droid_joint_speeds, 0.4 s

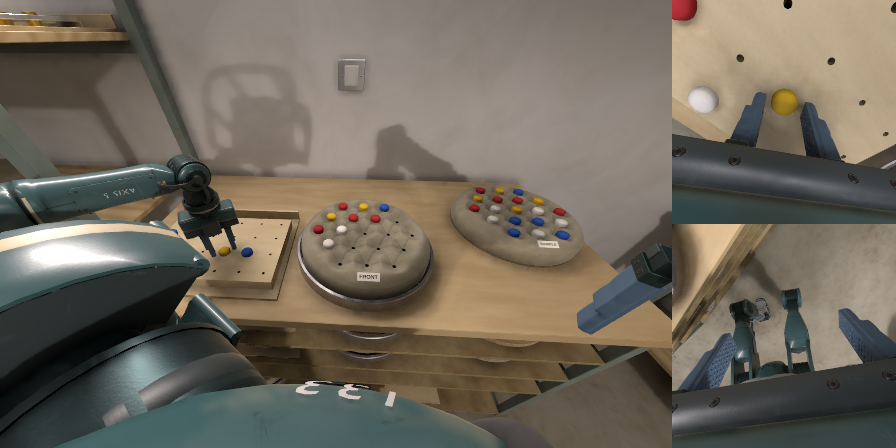R joints 119 44 -87 122 -60 98 -99, 323 -141 272, 0 0 -100, 0 -100 0, 110. L joints 87 112 -97 117 -93 82 -108, 247 520 58, -1 0 -100, 92 -39 -1, 39. Torso joints 356. Base. Head 36 40. Camera 98 51 473, 62 45 -64, 59 -80 0

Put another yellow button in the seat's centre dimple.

[0.00, 0.00, 0.00, 0.00, 0.00, 0.00, 0.00, 0.00, -0.01, -0.01, -0.02, -0.01, -0.01, -0.03, 0.00, 1.00, 0.000, 0.000, 0.000, 0.000, 0.00, 0.00]
